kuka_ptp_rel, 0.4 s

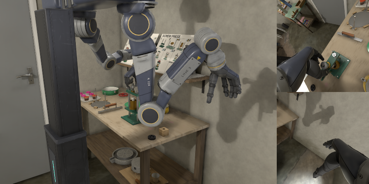R joints 33 13 16 129 26 -114 -33, 342 -355 404, 0 0 -100, 100 0 0, 96, tips 15 -12 123, 21 106 124, 4 106 125, -13 107 122, -28 104 102. L joints 34 54 -36 42 13 -108 140, 514 442 256, 20 -10 -97, 87 -43 23, 21, tips 15 -22 125, 15 -72 126, 6 -43 74, -10 -41 66, -22 -39 59. Torso joints 801. Base. Camera -364 -814 656, 57 77 -28, 80 -60 -1

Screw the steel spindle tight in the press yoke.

R: PTP_REL {A1 0.04, A2 -0.01, A3 0.03, A4 0.03, A5 0.05, A6 -0.03, A7 -0.03}
L: PTP_REL {A1 -2.26, A2 2.51, A3 5.92, A4 -6.44, A5 1.30, A6 -0.74, A7 13.95}
L: GRIP(20.4)
